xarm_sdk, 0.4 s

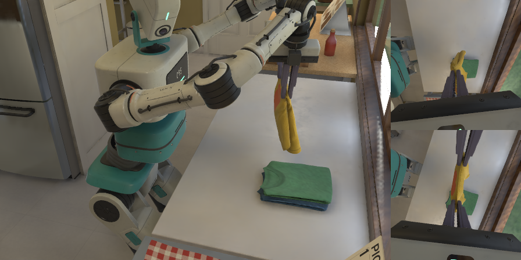R 476 -2 1091, -4 17 -98, 98 18 -1, 7. L 453 127 1092, 4 -21 -98, 98 18 0, 6. Base. Camera 510 -1035 1601, -25 81 -53, 96 27 -3
right.set_servo_cartesian([476.5, -1.9, 1090.6, -179.3, -9.9, 100.1])
right.set_gripper_position(48)
left.set_servo_cartesian([453.2, 126.7, 1092.4, -179.8, 12.1, 100.7])
left.set_gripper_position(41)
base.move(0.0, 0.0, 0.0)

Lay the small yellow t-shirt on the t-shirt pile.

right.set_servo_cartesian([451.2, -23.6, 1086.0, -179.6, -9.9, 98.1])
right.set_gripper_position(42)
left.set_servo_cartesian([432.5, 105.6, 1086.9, -179.9, 12.1, 98.2])
left.set_gripper_position(0)
base.move(-0.1, 0.0, 0.0)
